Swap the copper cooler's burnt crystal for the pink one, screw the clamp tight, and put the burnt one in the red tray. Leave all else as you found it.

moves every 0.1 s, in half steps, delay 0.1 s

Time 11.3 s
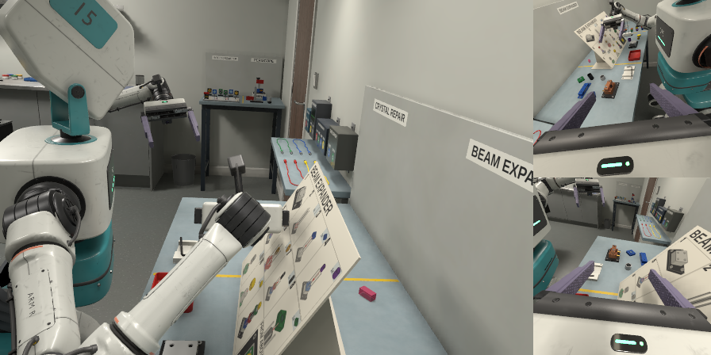C518 R493585441496538592600500505128e446600339 L436574547537548421407511464128e342567589

hold
R500496500 L500496500
R500488500e500488500 L500488500e500488500
R500476500e500474500 L500476500e499472498
R500464500e500464500 L500464500e500464500
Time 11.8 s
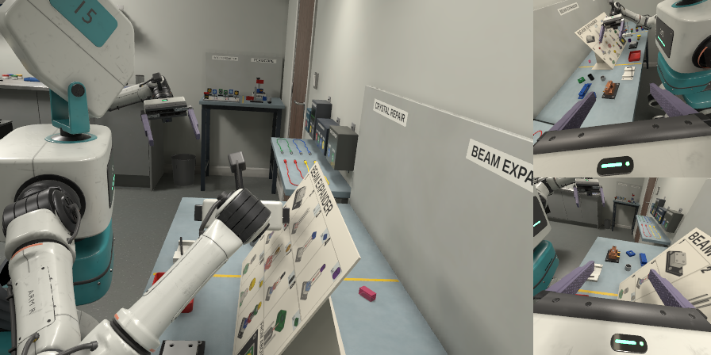C518 R493582441496538592600500505128e446599339 L436572547537548421407511464128e342566589

R500454500e503458500 L500454500e504464502
R500452500e503456500 L500452500e504464502
R500458500e500458500 L500458500e501462502
R500458500e500458500 L500458500e500458500
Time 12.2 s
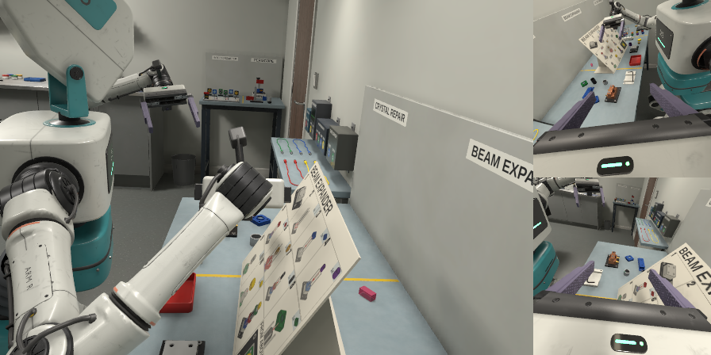C518 R493572441496538592600500505128e447590339 L436562547537548421407511464128e343558589

R500458500e500460500 L500458500e500456500
R500460500e500460500 L500460500e500458500
R500460500e500460500 L500460500e500460500
R500460500e500460500 L500460500e500460500
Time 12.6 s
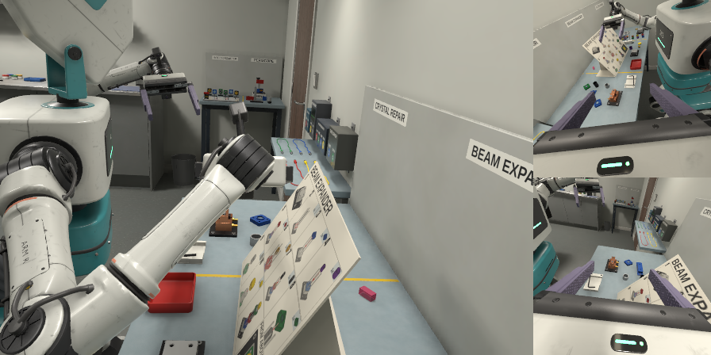C518 R493563441496538592600500505128e447580339 L436552547537548421407511464128e343549589

R500460500e500460500 L500460500e500460500
R500462500e500462500 L500462500e500460500
R500464500e500464500 L500464500e500462500
R500466500e500464500 L500466500e499462498
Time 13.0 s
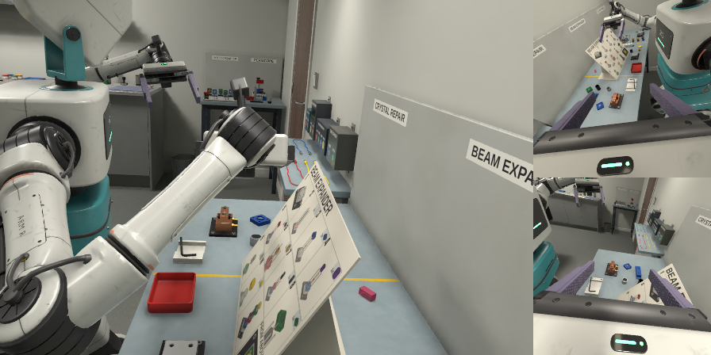C518 R493554441496538592600500505128e447572339 L436544547537548421407511464128e343540589

R500466500e500466500 L500466500e500464500
R500466500e500466500 L500464500e500466500
R500466500e500466500 L500466500e500466500
R500472500e497468500 L500472500e497464500
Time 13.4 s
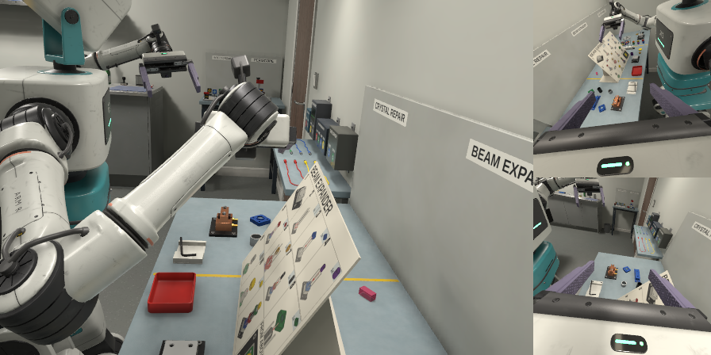C518 R493547441496538592600500505128e447564339 L436536547537548421407511464128e343532589

R500482500e496476501 L500484500e495466496
hold
hold
hold
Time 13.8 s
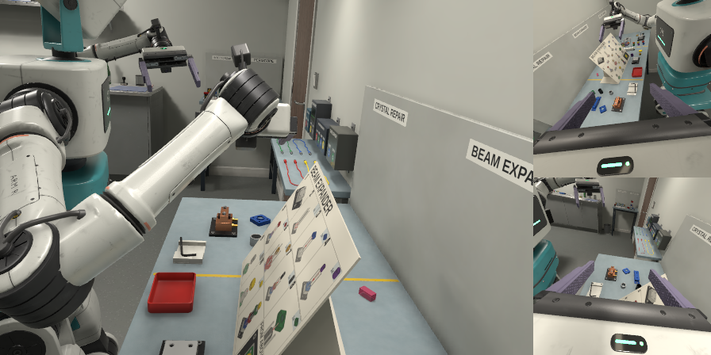C518 R493544441496538592600500505128e446559339 L436533547537548421407511464128e342525589

hold
R497512520490508517500 L509510506503490510500
R493528540481518534460 L518526514508480524460
R490540557475528546460 L524540519512472533460
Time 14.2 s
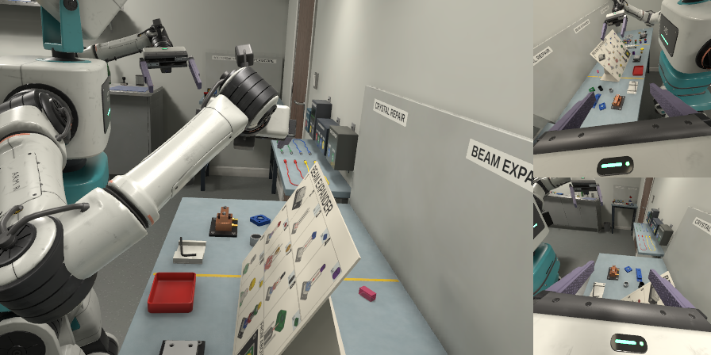C518 R492546444496543590600509500128e447557339 L438535548538552423409507459128e342526589

R489546568469534556460 L530548523513464538460
R487550572466540558500 L534552525514456539460
R486554575464546559460 L536556528516450541460
R484554579464552559460 L536556531516448541460
